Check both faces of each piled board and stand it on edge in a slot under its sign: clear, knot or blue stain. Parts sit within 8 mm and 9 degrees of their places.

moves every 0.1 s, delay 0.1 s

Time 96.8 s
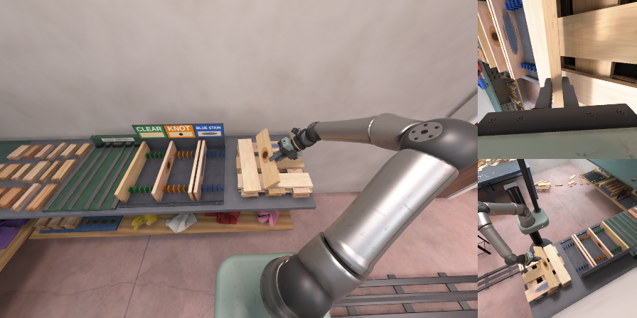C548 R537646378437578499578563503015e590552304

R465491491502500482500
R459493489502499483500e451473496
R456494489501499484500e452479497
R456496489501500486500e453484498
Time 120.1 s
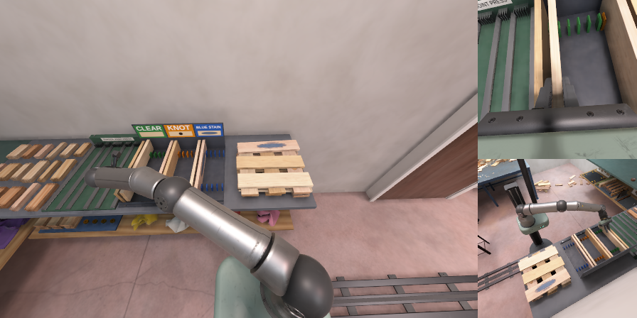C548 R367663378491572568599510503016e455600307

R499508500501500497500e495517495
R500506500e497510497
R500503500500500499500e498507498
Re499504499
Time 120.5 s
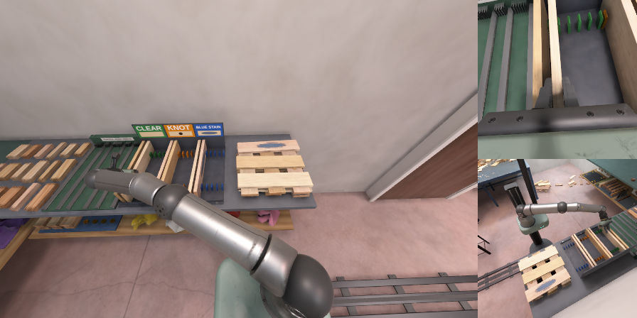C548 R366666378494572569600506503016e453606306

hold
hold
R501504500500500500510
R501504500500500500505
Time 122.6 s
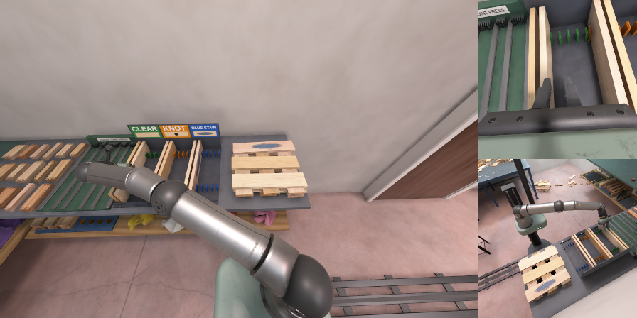C548 R366656378494572569600506503021e451601305

B501443500
B501439500
B500437500
B500437500
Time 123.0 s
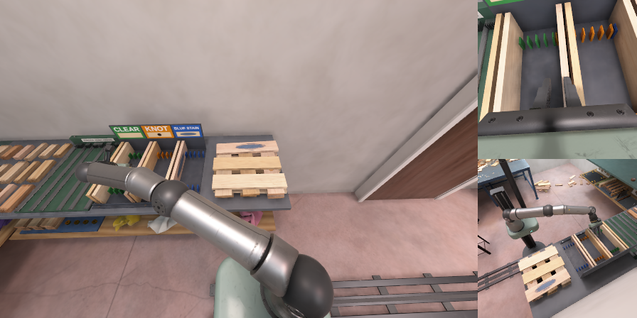C548 R366656378494572569600506503021e450601305

B500441500
B500447500
B500455500
B500464500
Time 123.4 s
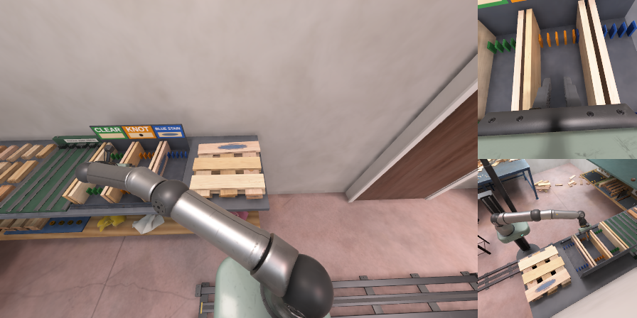C548 R366656378494572569600506503021e453601305

B500475500
B500488500
hold
hold
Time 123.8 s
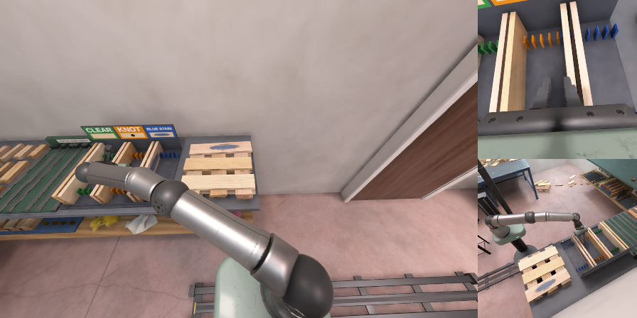C548 R366656378494572569600506503021e453601305

hold
hold
hold
R500499501499499501540
R501498501497499503540
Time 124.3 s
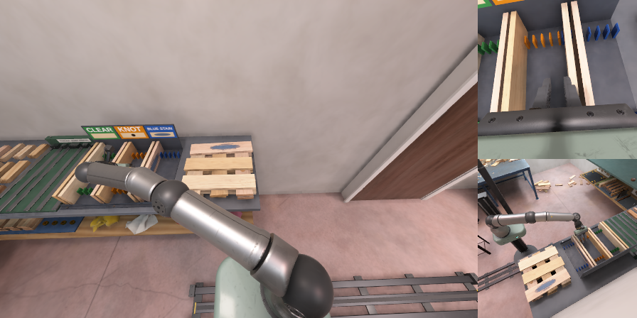C548 R366656378494572569600506503021e453601305

R504496502494498507540
R506494503491496510540
R509492504489495512534
R509492502487494513500
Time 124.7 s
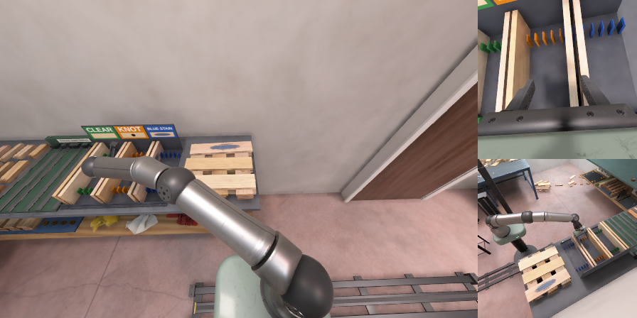C548 R368654379485577562599515505092e460591312

R511492500487494514500
R514492500488494514500
R517492499488495514500
R520492498488495514500
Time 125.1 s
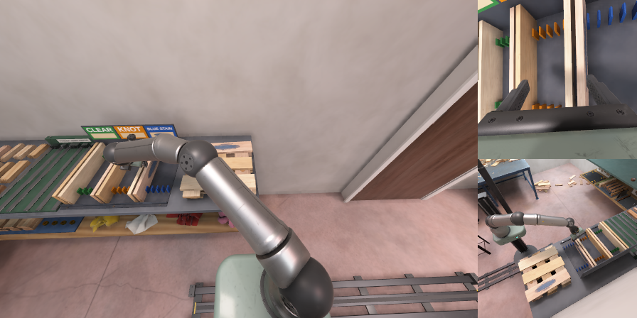C548 R373651379464581546593536509096e476578323

R523492496488496515500
R526492494489497515500
R530493493490498515500e550486518
R533493492491500516500e549486514
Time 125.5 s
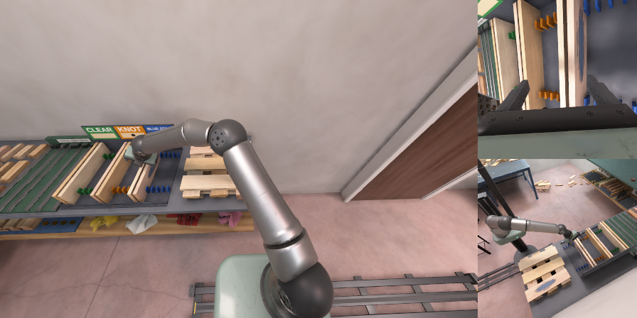C548 R381648378446578531583555507096e495569332

R532495491493501515500e540482505
R529496490494502513500
R526498492496503510500
R524499493497504509500
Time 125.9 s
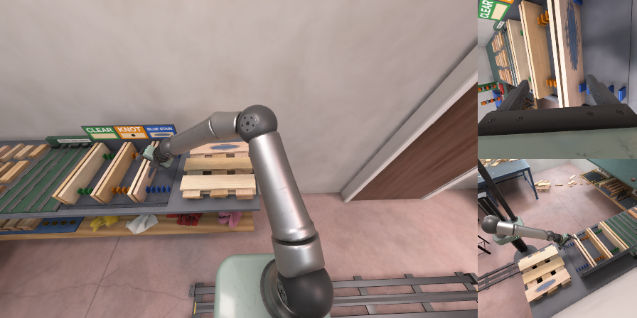C548 R396645373428565523567574498096e512561334

R523499491498504509500
R524499491498505508500
R527499491499507509500
R530499491500509510500
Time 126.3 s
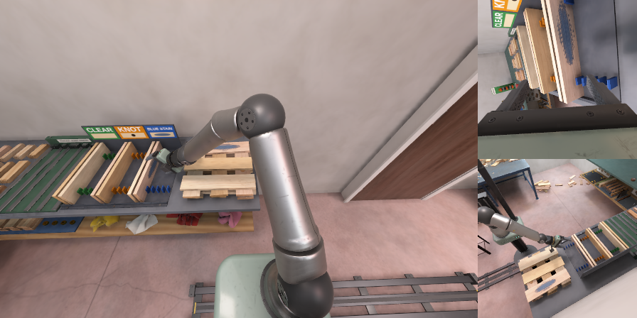C548 R407644370421556526556583491096e511549323

R531499489500511509500
R533500489501512509500
R533501488502513509500
R532502488503515508500
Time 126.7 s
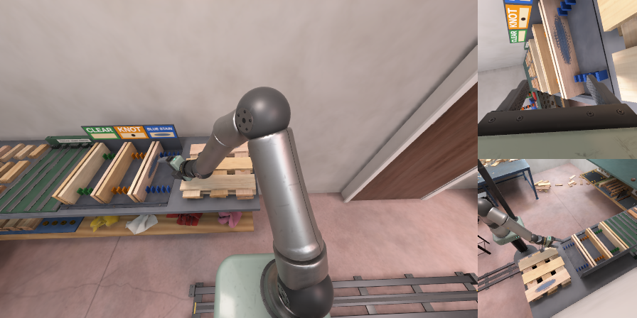C548 R421644365419544539541590484096e510543315

R531503488503516507500
R530503487503517506500
R528504488503517506500
R525504489503517505500e483505496
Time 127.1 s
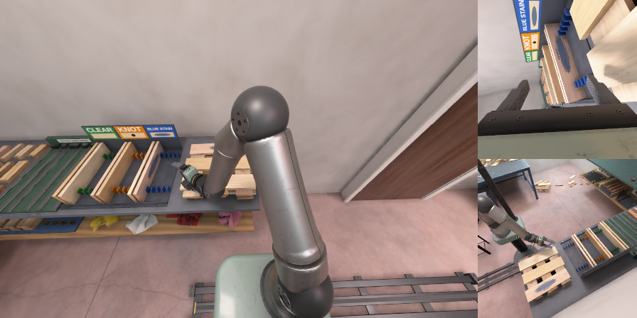C548 R435645359426533559526594480096e508541312

R523505490503517503500e481507496
R521504489504518503500
R519504490503517503500
R518505490502517502500
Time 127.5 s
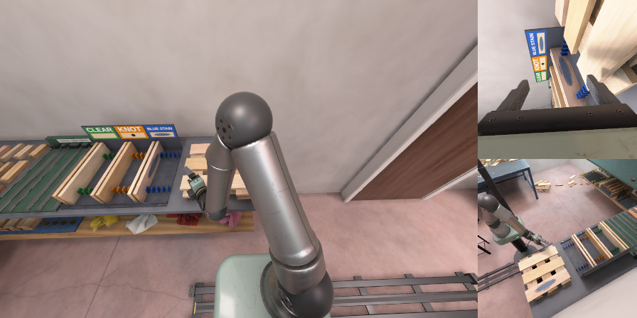C548 R446646354442525578515597480096e500544311

R517504490503517501500
R515504490503517501500
R514505491502517501500
R514505491502517501500
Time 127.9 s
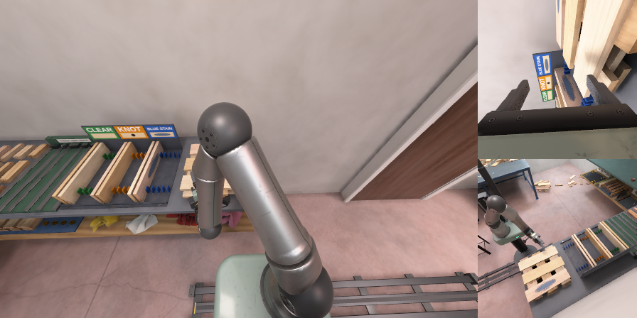C548 R453648351460521589509598481096e492548311

R513505491502517501500
R511504491501516500500
R508503493501513500500
R505502495501508500500
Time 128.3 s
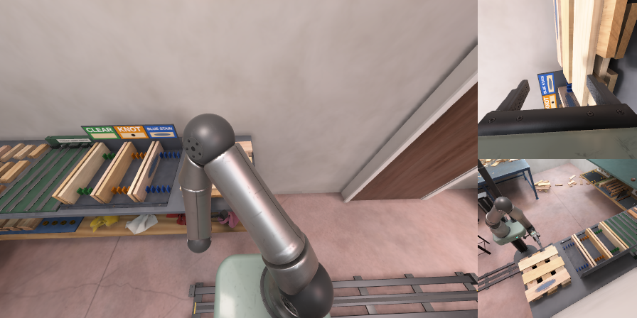C548 R459650346487518597502598482096e484553310

R502501498500504500500
hold
hold
hold
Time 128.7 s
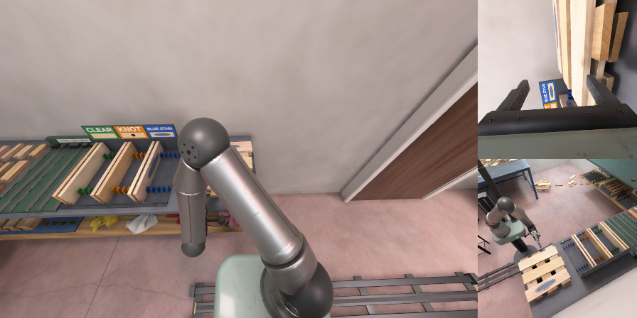C548 R460651345494518598501598482096e482555310

hold
R500501500
R500501501
hold
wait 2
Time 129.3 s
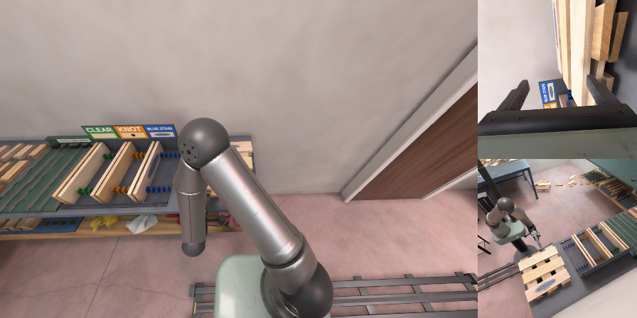C548 R460651345494518598501598482096e482555310

R500504501
R499509503
R499516511501500500500
R499519519
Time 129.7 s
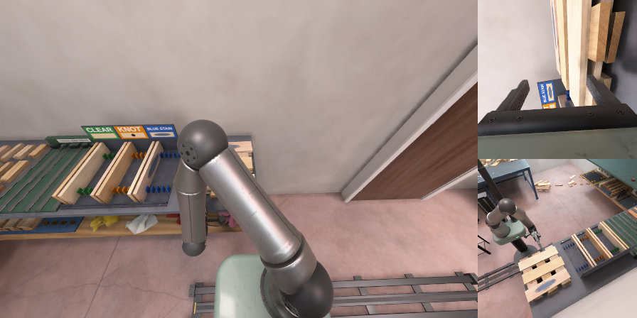C548 R460654346494518598501598482096e481557311

R499514523
R499506523
R499501520
R499501516
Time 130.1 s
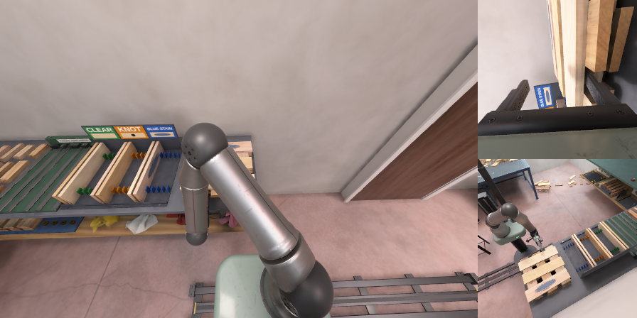C548 R460659355495517598501599483096e481562316

R499500510
R499500506
hold
hold
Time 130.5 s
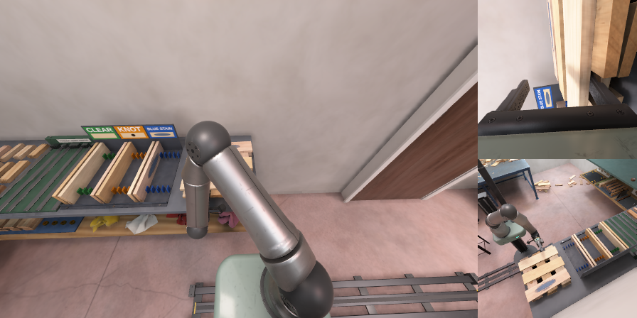C548 R459659360494517598501599483096e483562318

R500500500500500500460
hold
hold
hold
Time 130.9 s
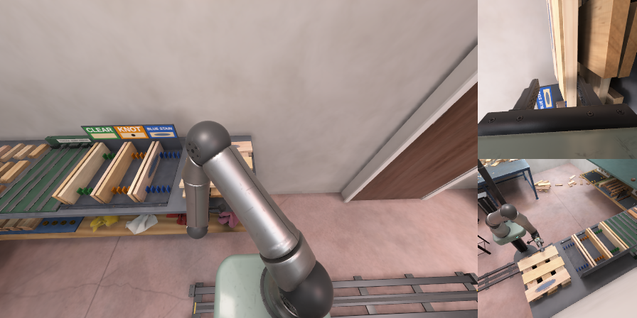C548 R459659360494517598501599483056e483562318

R501500500499501500489
R501501500496506499500
R501503500492511497489
R501504499490514496500
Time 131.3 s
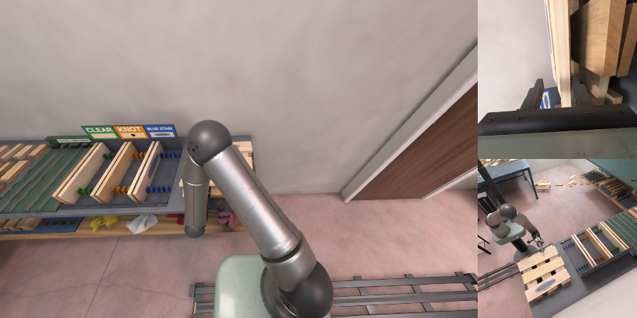C548 R459659360498520598501598480046e483561317

R502505499490515496489
R502505499490514495500
R502504499491513495500
R501502499494508497500
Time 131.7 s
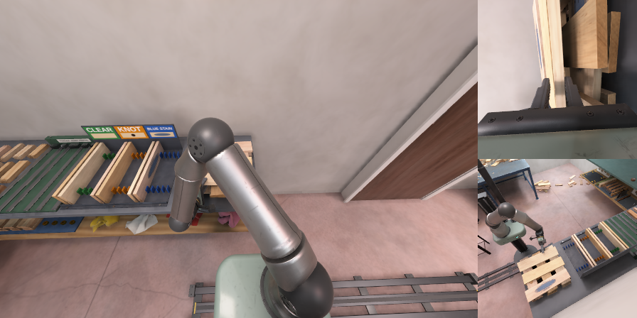C548 R460661360523535591501593464024e484560317

hold
hold
hold
R500500500501500500476
